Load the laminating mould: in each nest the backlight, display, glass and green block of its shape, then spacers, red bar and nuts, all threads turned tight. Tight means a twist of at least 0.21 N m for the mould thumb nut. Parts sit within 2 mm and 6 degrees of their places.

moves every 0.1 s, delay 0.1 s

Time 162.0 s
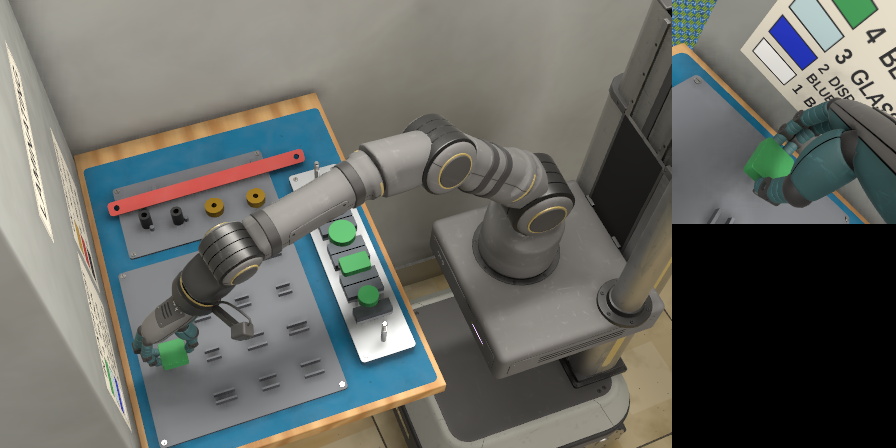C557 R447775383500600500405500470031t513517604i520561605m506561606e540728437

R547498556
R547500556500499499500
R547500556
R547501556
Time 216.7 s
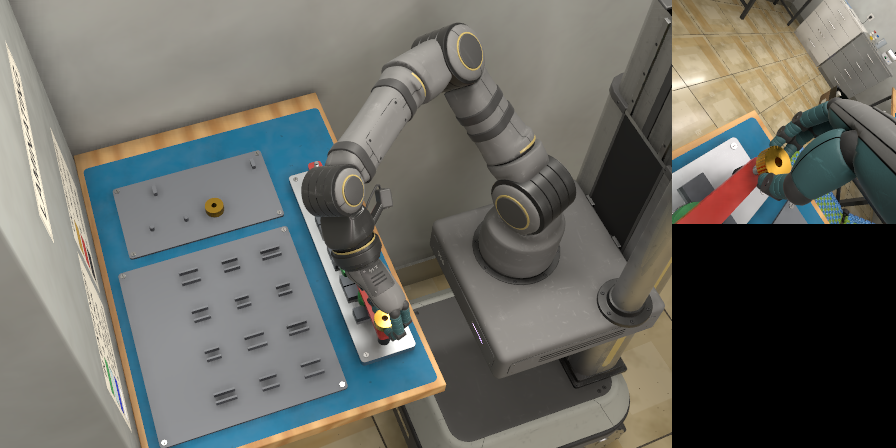C557 R518770389500600500557500418023t513521604i520557605m505558605e544729473

Re538468469
Re537472465
Re536476461
Re534481458
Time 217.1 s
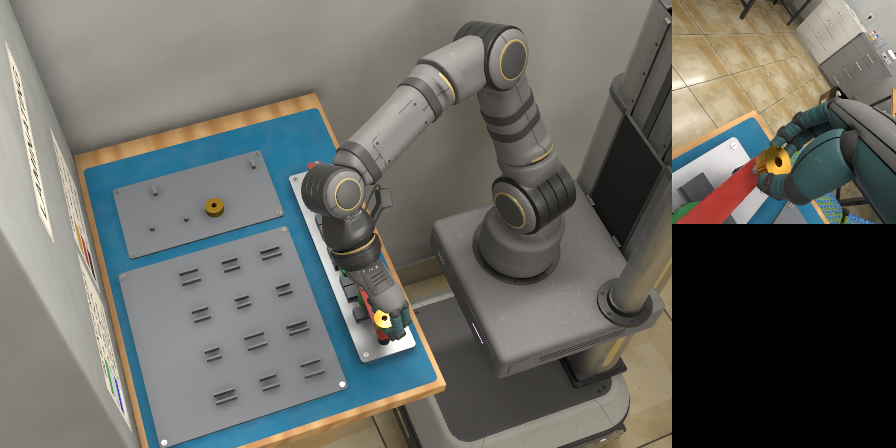C557 R518770389500600500557500418023t513521604i520557605m505558605e557719463

Re529486462
hold
hold
hold
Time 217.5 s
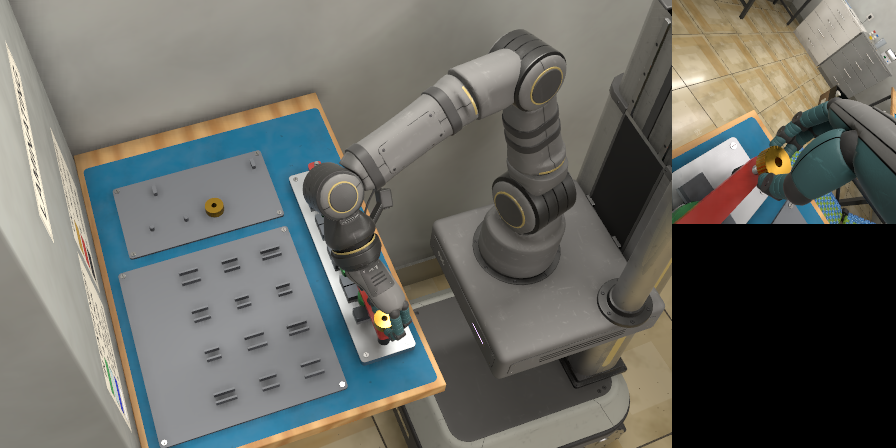C557 R518770389500600500557500418023t513521604i520557605m505558605e564716454

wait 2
R499501501
R500503502
R500505502t502513497
R500506501
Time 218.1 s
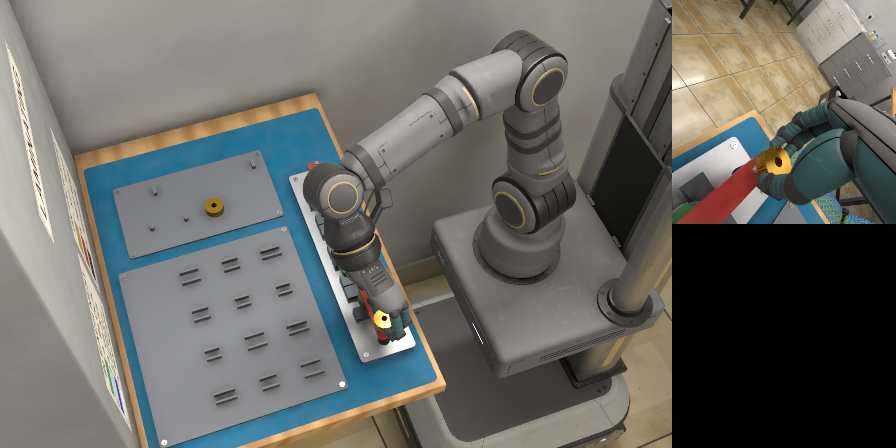C557 R518770389500600500557500418023t513521604i520557605m505558605e564716453

R500506500
R499505500
R499505501
R500506501
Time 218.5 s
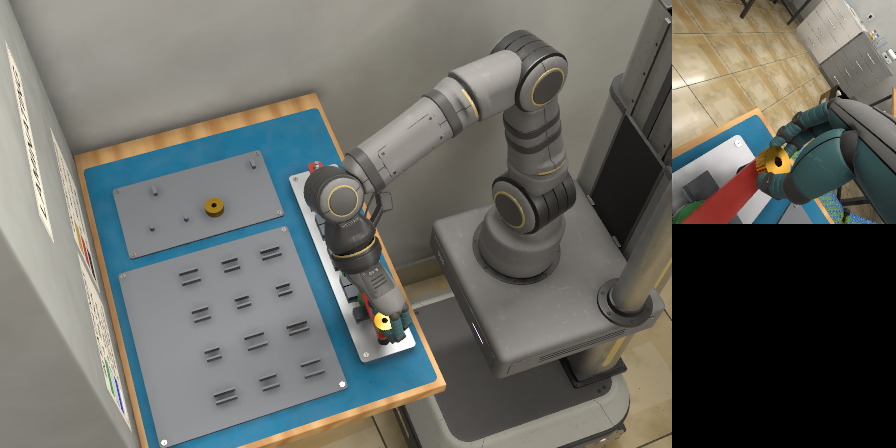C557 R518772389500600500557500418023t513521604i520557605m505557605e564716454

R500505501
hold
hold
R499501500500507500500
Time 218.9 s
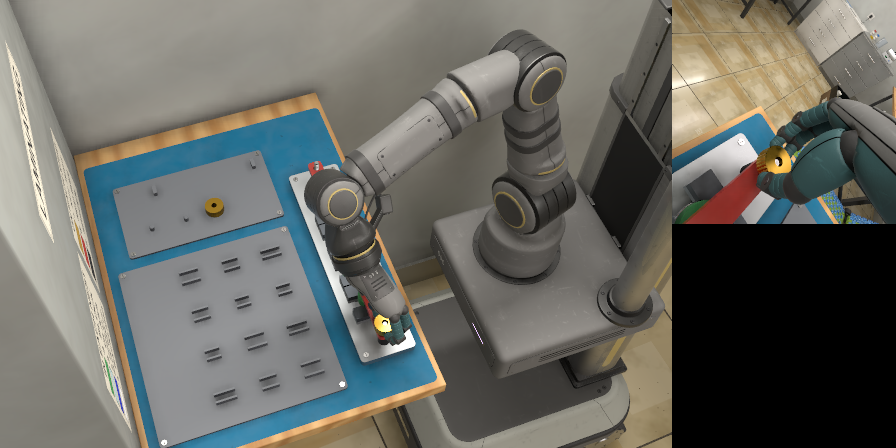C557 R518774390500600500557500418023t513522604i520557605m505558605e564716454

R499502500500514499500t501515496i499493498m500492497e516497496
R499502500500520499500
R499502501500522499500
R499501501500523500500
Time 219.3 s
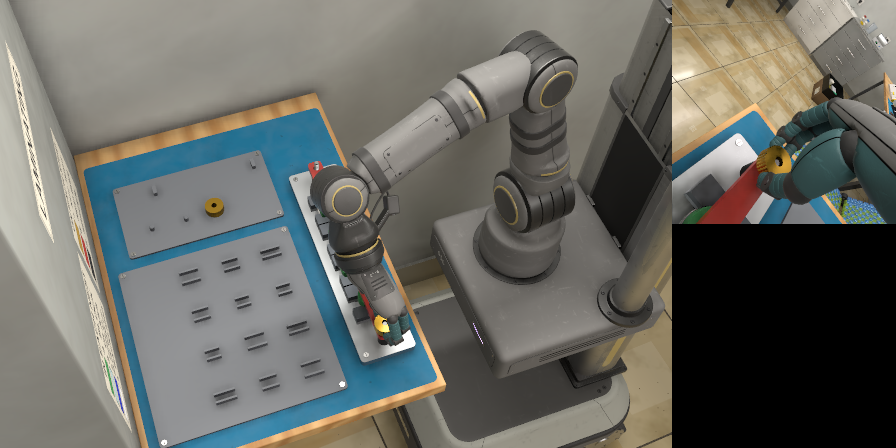C557 R518774389501600500544499410023t513522604i520557605m506557605e567715456

R499501500500525500500
R499501500501537500500
R499502500501551500500e522508537
R499502500501560501500e527508535
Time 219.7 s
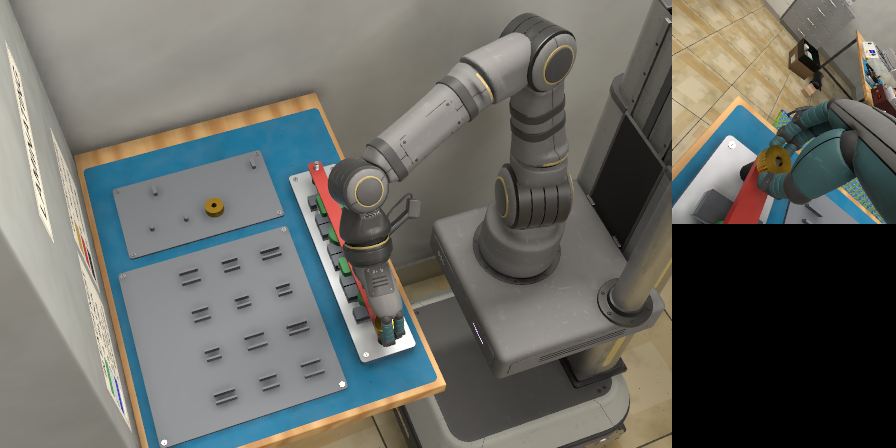C557 R518774390501600501513500401023t513522604i520557605m506558605e571717467

R499501500500563501500e526508527
R500501500499560501500e514507522
R499502500499556501500e499507518
R499502500499554501500e486505511
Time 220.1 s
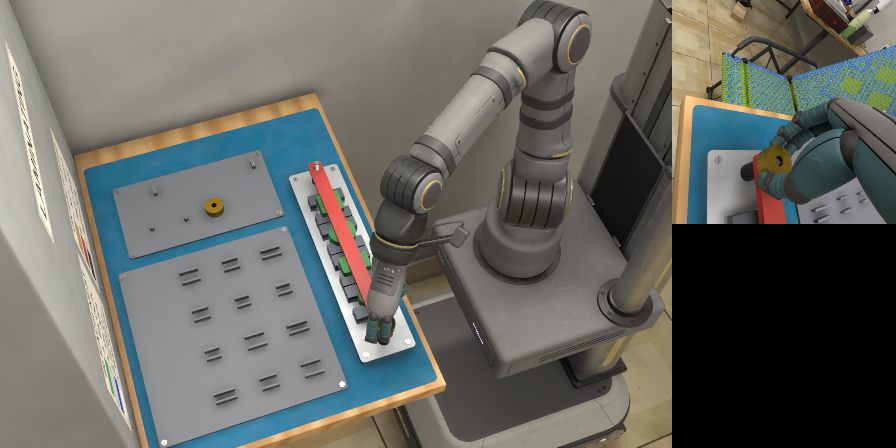C557 R518774389501600501447502415023t513522604i521557605m506558605e576719475

R498502500500558501500e480501497
R498501499500563501500e481494480
R498501499500567502500e483489464
R498501500500569502500e486487451
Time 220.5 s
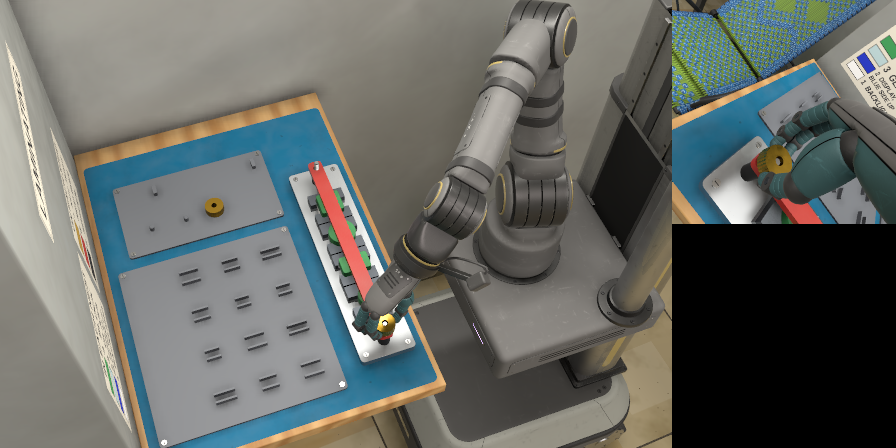C557 R518774389502600500406502465023t513522604i521557605m506558604e570718471

R497501500500569502500e491487441
R497501500501569502500e502490432
R498501501501569502500
R498500501501569502500
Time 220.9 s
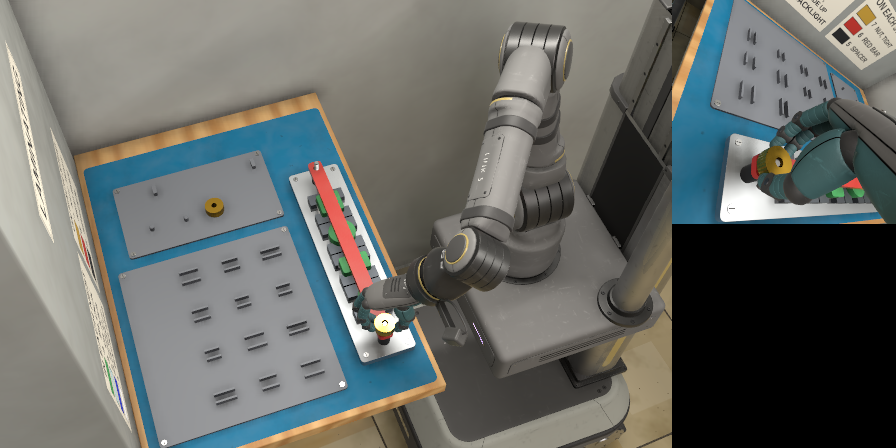C557 R518774389502600500408502540023t512521604i520556604m506557604e570715451

R498500501501569501500t503517495i499495499
R498501501500564501500t502512497i499496499m499495499e527519417
R498501500500545501500t500504500i500499500m500499500
Rt500499500i500501500m500501500
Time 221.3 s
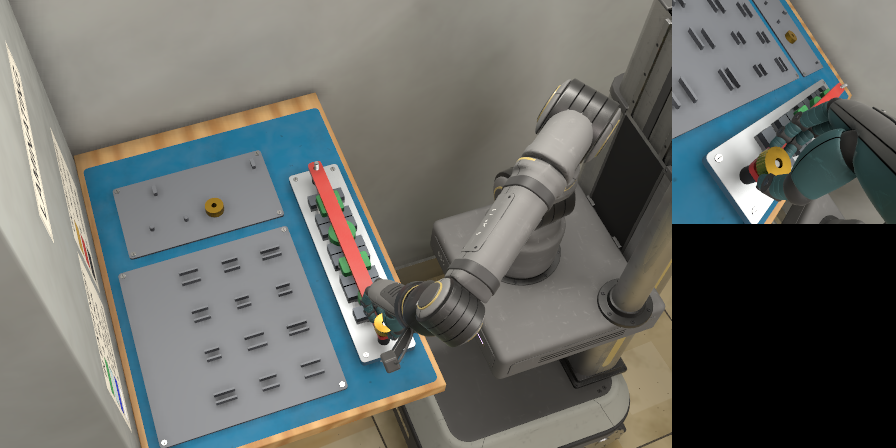C557 R518774389500600500460501592023t512521604i520556605m505557605e580719425

Ri500502500
R500500500500497500500t501498500i500503500m500502500
R500500501500475500500i500502500
R500499501500453500500
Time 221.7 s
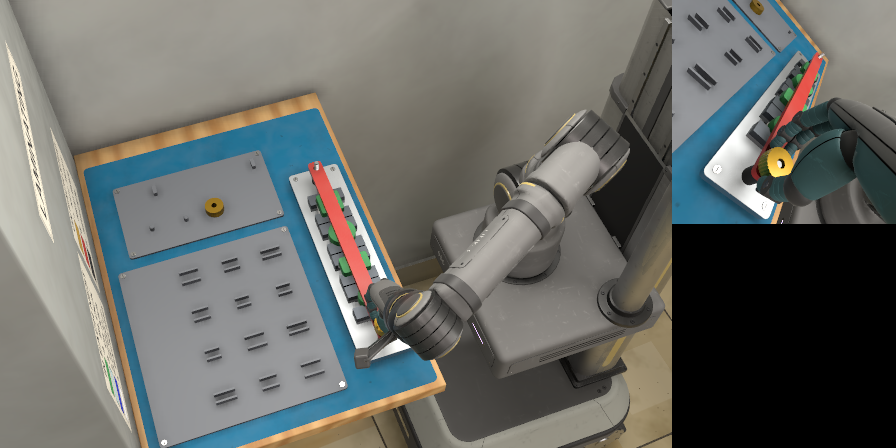C557 R517774389500600500469500595027t512518604i520558605m505559605e580719425

R500500501500436500500e467482586
R500501500500429499500
R500501499499427500500
R500499499499426500500e446522591
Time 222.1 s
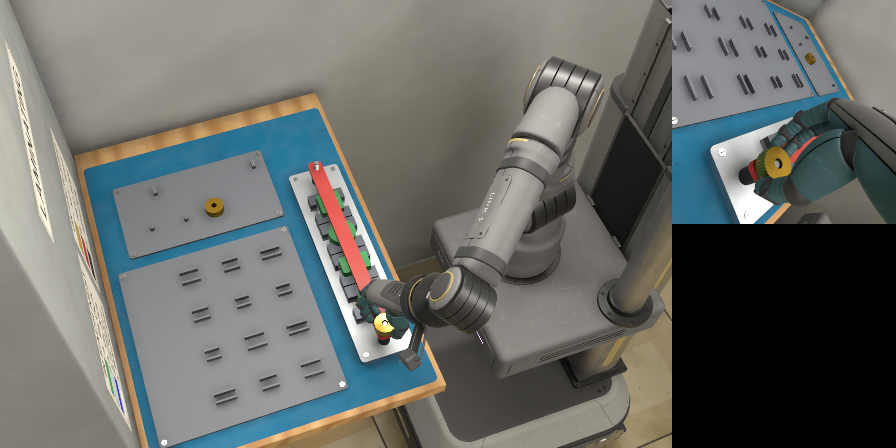C557 R518774389501600501416501554029t512517605i520559605m505560605e567715453

R500499499499427501500i500501500
R500498500499427501500m500501500
R500499501499427500500i500502501
R500499501499427500500
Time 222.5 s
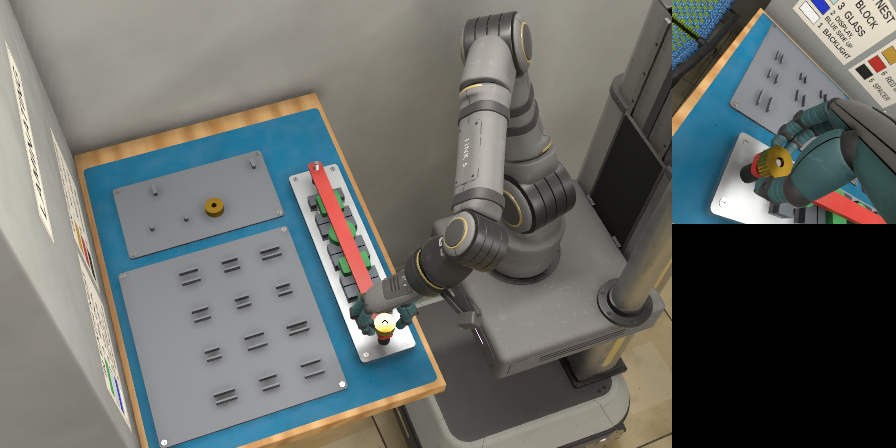C557 R518774389500600500404501474030t512517605i520559605m505560605e551728479

R500500501499427500500
R499499501499427500500
R499500501499427500500
R498500501499427500500e450563487
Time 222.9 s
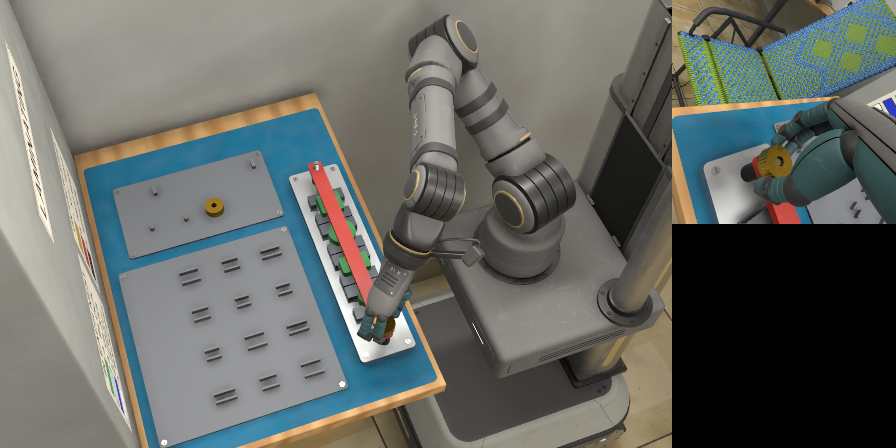C557 R518774389501600500454500411031t512517605i520561606m506561605e535750489

R499501501500426500500
R499500500500426500500e456544458
R499500500500426500500
R499500500499426500500e472513446
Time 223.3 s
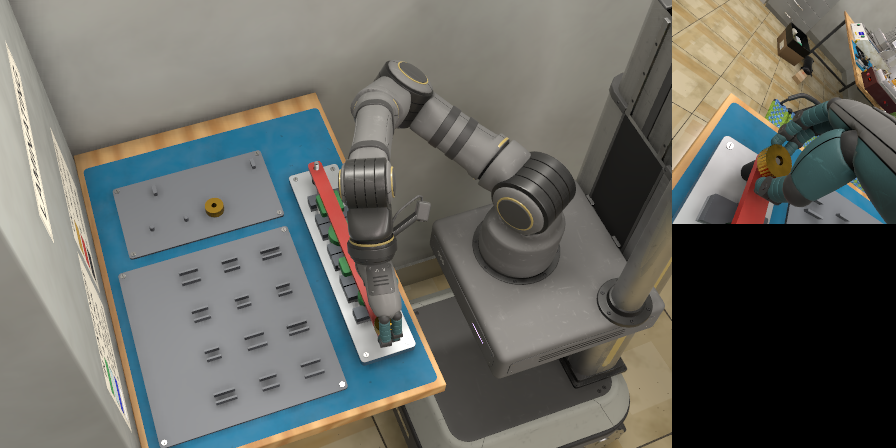C557 R518774390501600500534500406031t512517605i520561606m505561605e521765478

R499501500499426500500e484488448
R499500500499432500500e493473452
R499499500499452500500
hold
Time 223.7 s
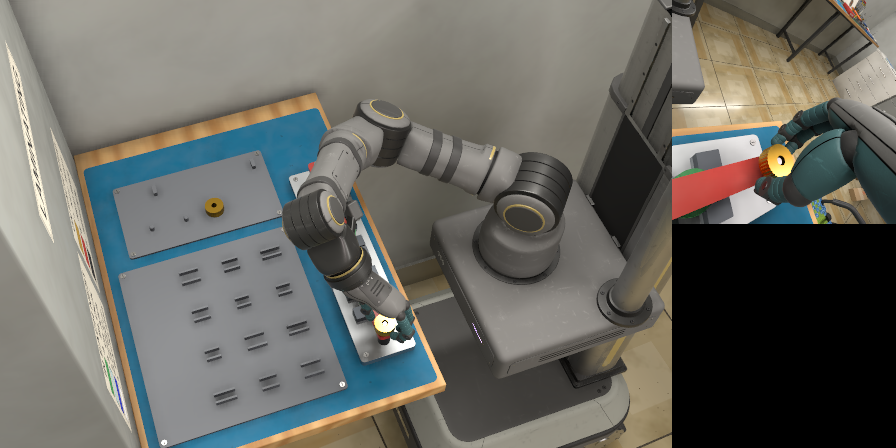C557 R518774390501600500592499460031t512517605i520561606m505561605e517761462

hold
R500499501500498501500
hold
Rt500501500i500498500
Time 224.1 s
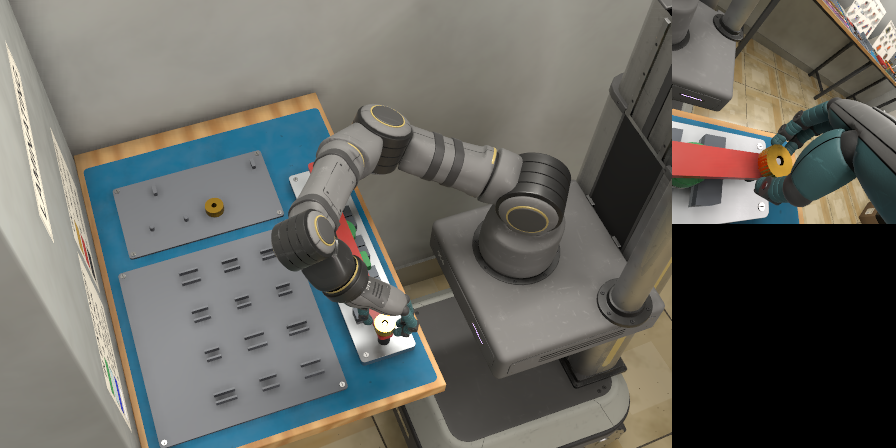C557 R518774390500600500596499473031t512517605i520561606m505561605e517760460

R500499500t500506500i500494500m500496501e502495501
R500498500i500494500e503491501
R500497500t500505500m500501500e504489502
R499498500500501500500t500504499i499497499m500498499e504490503
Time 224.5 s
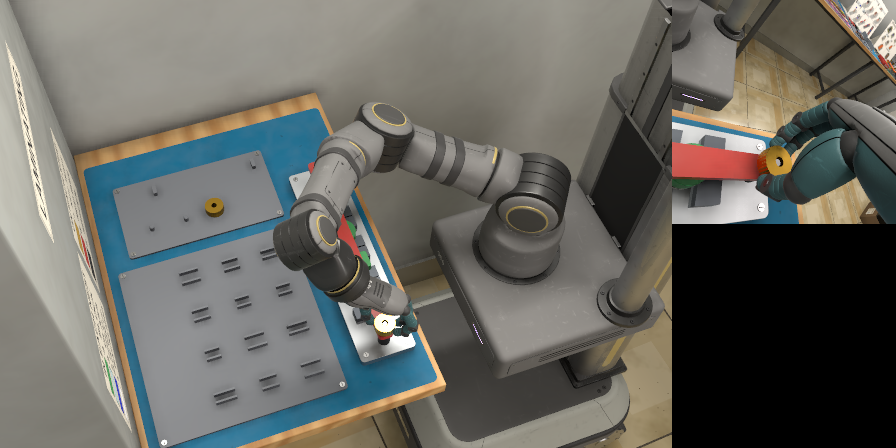C557 R518774390500600500596500473025t513521605i521557606m505559606e517758461

R499499500500516500500t501510497i499494498m500495498e508490516
R500499500500538500500t501511497i499493498m500494498
R500499501500558500500
R500499501500568500500t501512497i498491498m499494498e536479559
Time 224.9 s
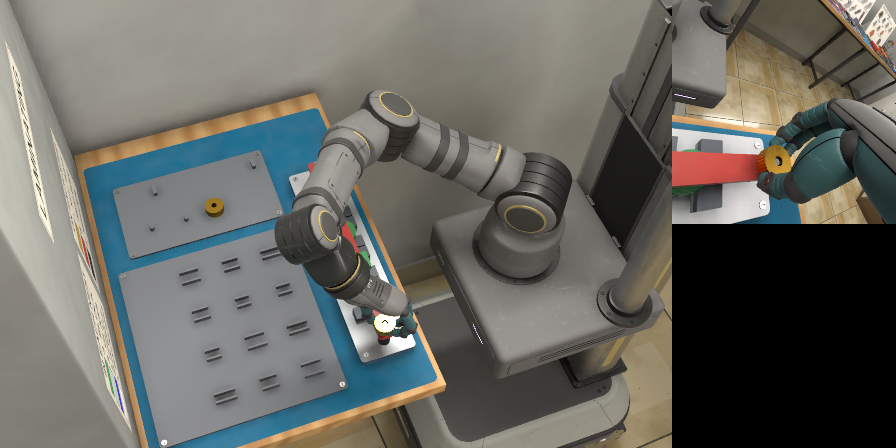C557 R518774390500600500587500451023t513522604i521557606m506559605e522754470

R500499500499572500500t501513496m499493498
R500499500499573500500t502515496i498490497m500492498
R499499500499574500500t502516496
R499500500499574500500e573451518
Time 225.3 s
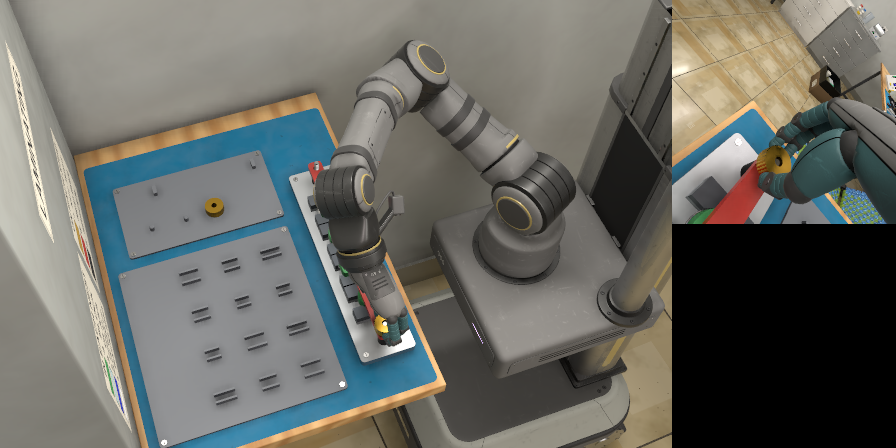C557 R518774390500600501526501403022t512522604i521557606m505558605e538743486

R499499500499574500500
R499500500499574500500
R499501500500574500500e563455470
R499501500500573500500e538466463
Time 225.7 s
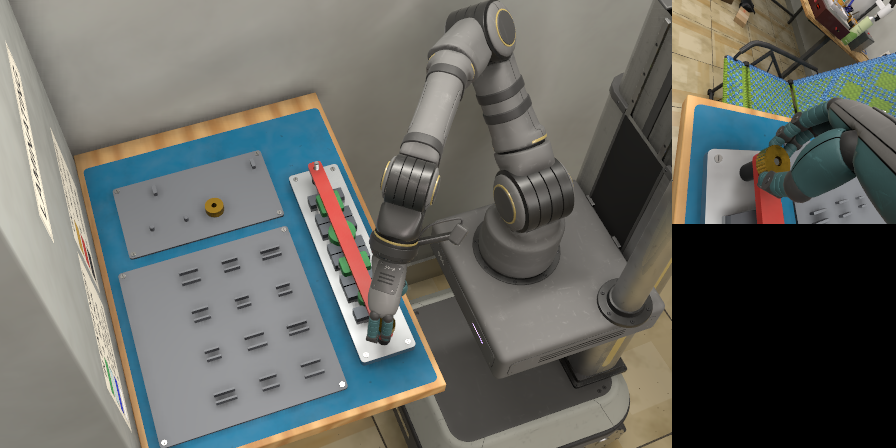C557 R518773390500600501446501416022t513523605i521557606m506558605e563726484

R498501500500573500500e513475458
R498500501500574501500e498480452
R498500501500574502500e493482443
R498500501500575502500e499484434
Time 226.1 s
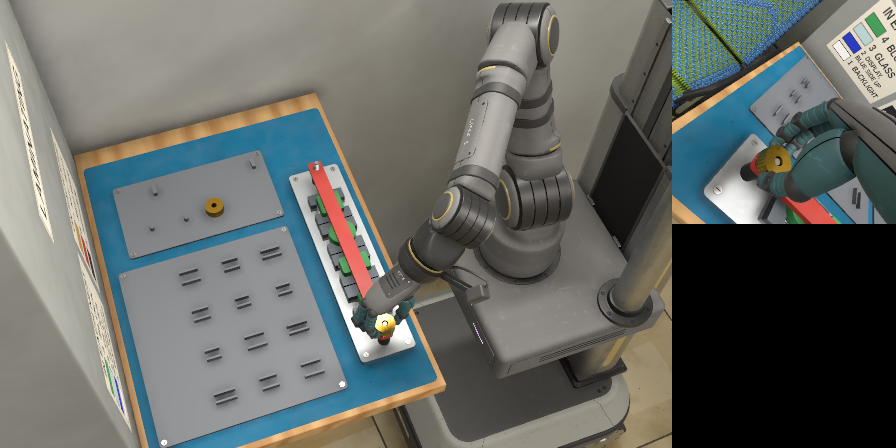C557 R518774389502600500402502483022t513522605i521557605m506558605e565718469

R498500501501574502500
R499499502501574501500
R499499502501574501500
R499499501501574501500t502516495i498492498m499495498e539515403
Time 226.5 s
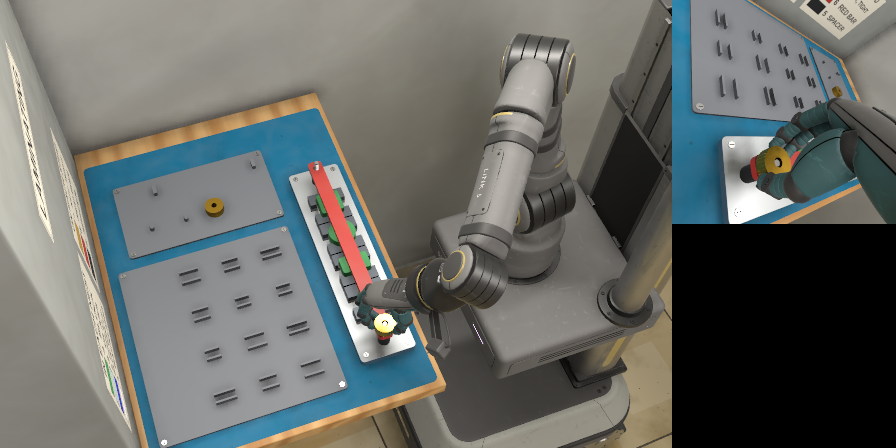C557 R518774389501600499421501561022t513521605i521555605m506557605e574715442

R499499500501559501500t501508498i499496499m500498499
R499500500501536500500t500501500i500501500m500501500
Rt500499500
R500500501500504500500t501499500i500502500m500501500
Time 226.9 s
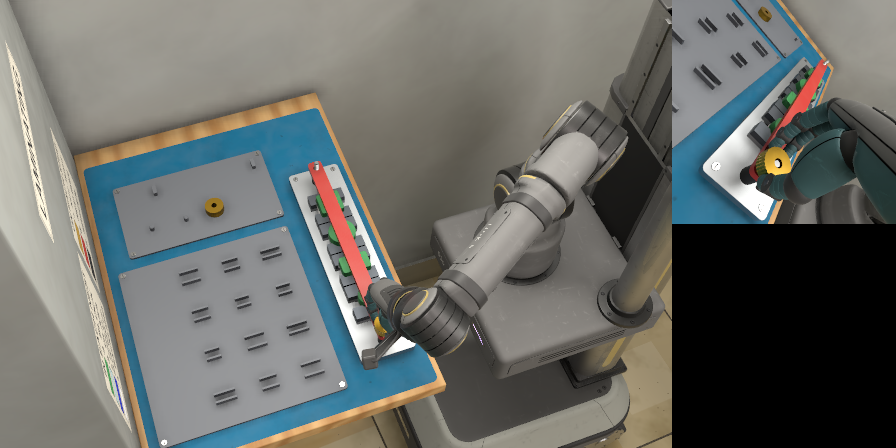C557 R518774389500600500471500596025t512520605i521556605m505558605e580720423

R500499501500486500500t501498500i500502500m500502500
R500499501500463500500t501498500i500503500m500504500
R500499501500443500500t500498500m500502500
R500500501500432499500i500502500e456488593
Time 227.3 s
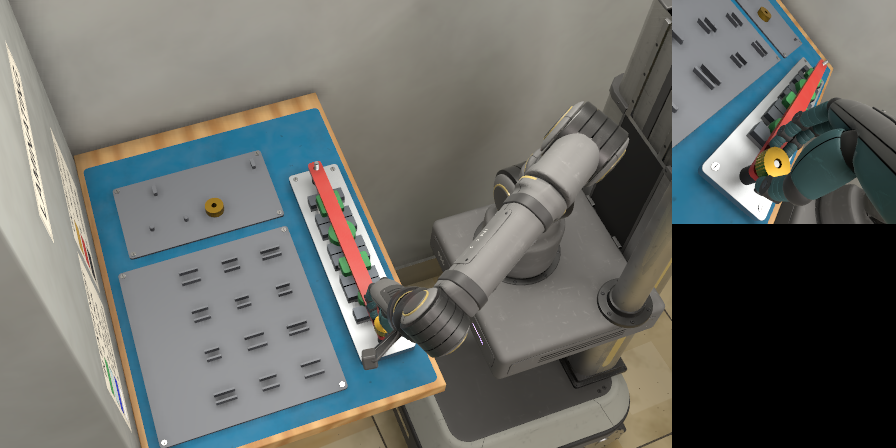C557 R518773390500600500452500588030t513517605i521559605m505561605e578716434

R500502500500428499500e444501598
R499501498499426500500
R500499499498426501500
R499498500498427501500t500501500e453540580
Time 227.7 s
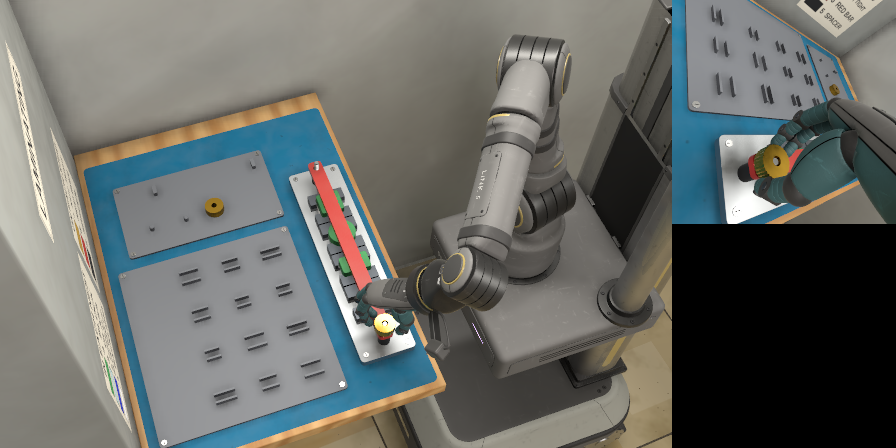C557 R518774390501600501403501525031t513516605i521560605m505561605e560719465

R500498501499428500500
R499498501499428500500i499501500
R499499500499427500500
R499500500499427500500
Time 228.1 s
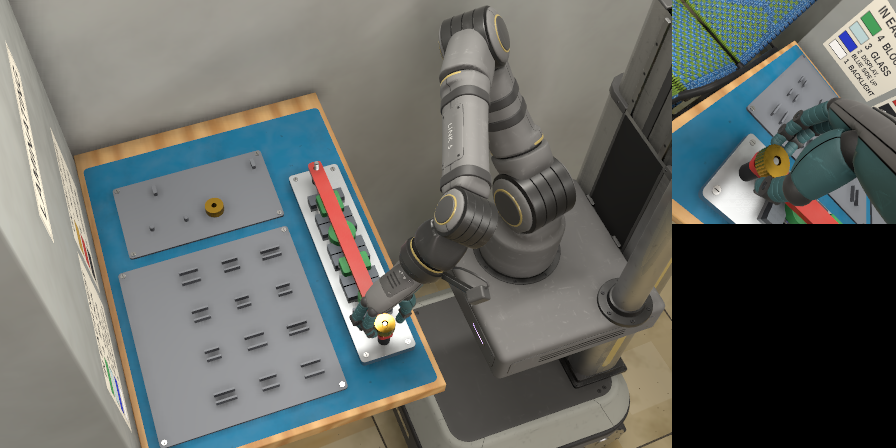C557 R518774390501600500416501446031t513517605i520561605m505561605e545736485

R499500500499427500500
R499500500499427501500e450567495
R498500500499426501500
R499500500500426500500
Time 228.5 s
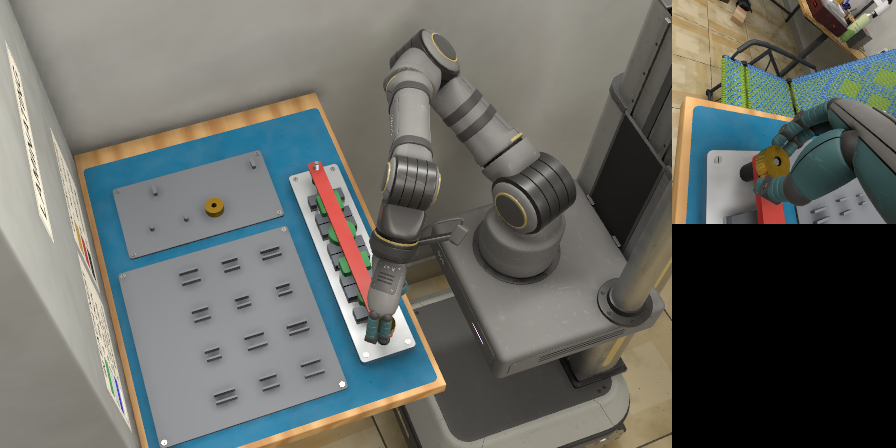C557 R518773390500600500482500402031t513517605i520561605m505561605e529758487

R499500500500426500500e460535452
R499501500500426500500
R499501500499426500500e477502446
R499500500500426500500e489478448
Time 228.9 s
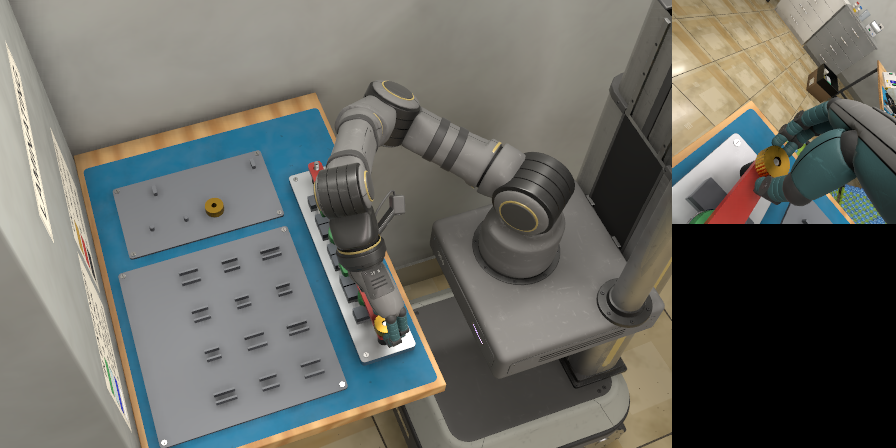C557 R518774390500600500561500421031t513517605i520561605m505561605e517767471

R500499500499441500500e497470460
R500498500499464500500
R500498500499484500500
hold
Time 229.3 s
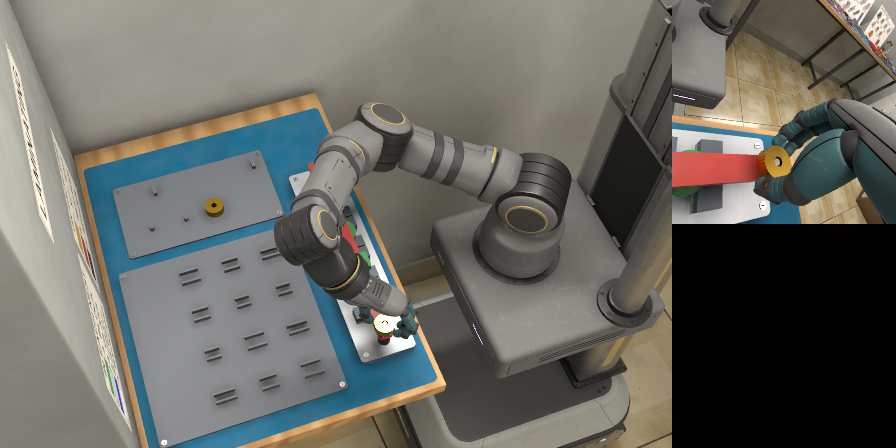C557 R518774389501600500596499470031t513517605i520561605m505561605e517759461

hold
hold
R499500501t500505500i500497500m500497500
R499500501500501500500t500506500i500495500m500495500e503494503
Rt500506500e504491504
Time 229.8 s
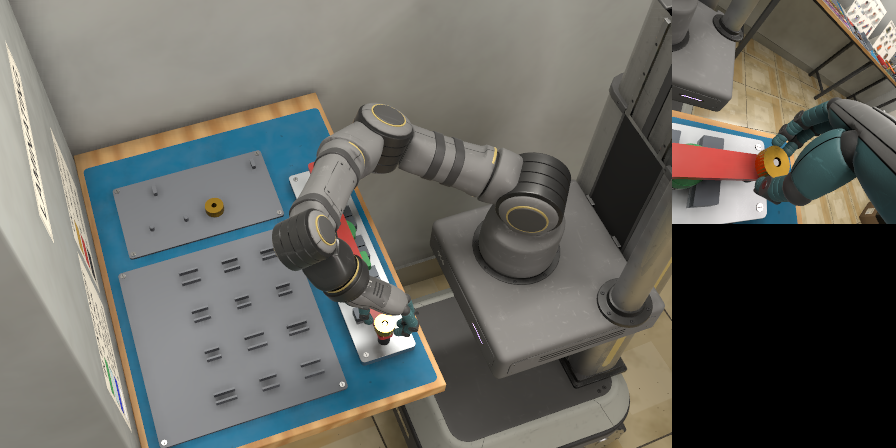C557 R518774389501600500596499473027t513519605i520560605m505559605e517759460

R499499500500505500500t500502499i500499500m500499500
R499500500500524500500t501508498i500497499m500497499
R500500501500546500500t501514496i499494498m500494497
R500500501500563500500t502517495i499492498m499492497
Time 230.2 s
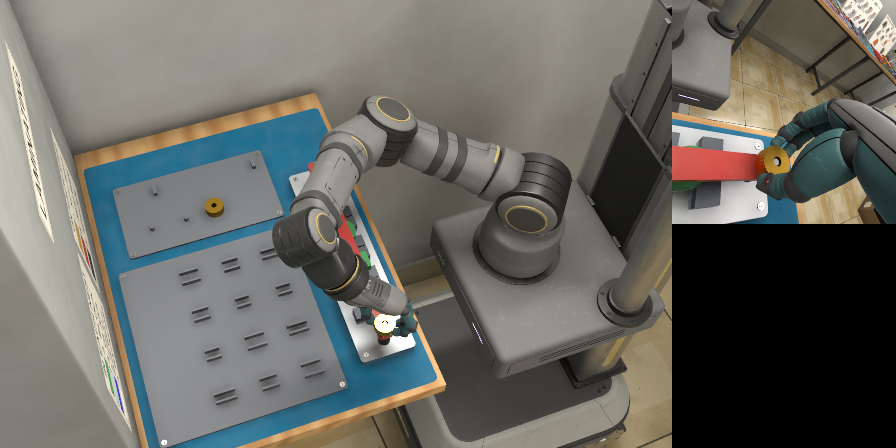C557 R518774389500600500592500460024t513522605i520559605m506559605e520755467

R500500501500571500500
R500499500500573500500i499491498
R500499500500574500500e562460543
R500500500499574500500
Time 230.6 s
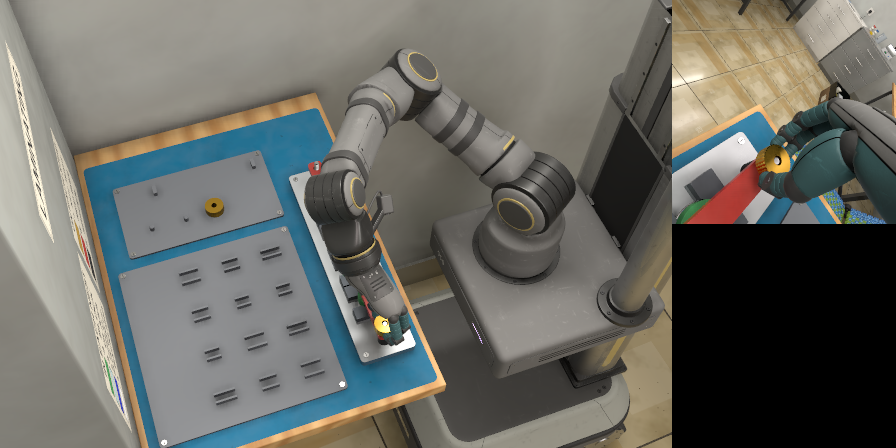C557 R518774390500600501537501407023t513523604i520559605m505558605e535745485

R500500500499574500500e574450512
R500500500499573500500
R499501500499573500500e572449476
R499502499500573500500e553459466
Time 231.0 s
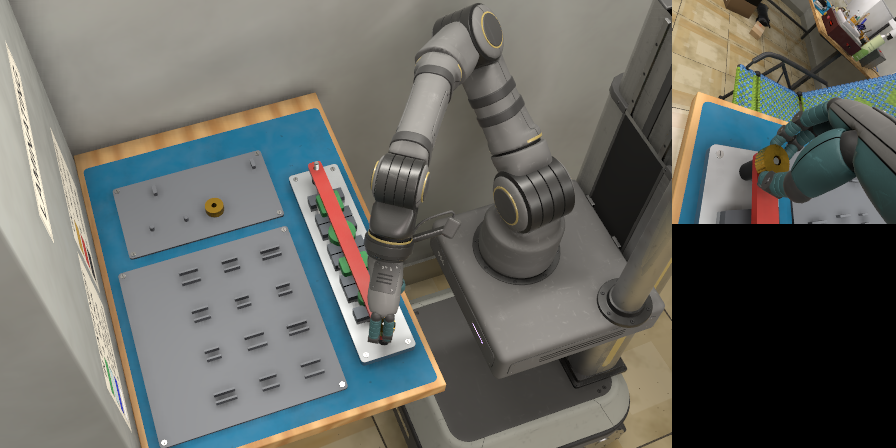C557 R518773390500600501456500410023t513523604i520559605m505558605e559728486

R499502499500573500500e528469460
R499501499499574500500e506477455
R498500500499574501500e495480448
R498500500500574501500e494483439
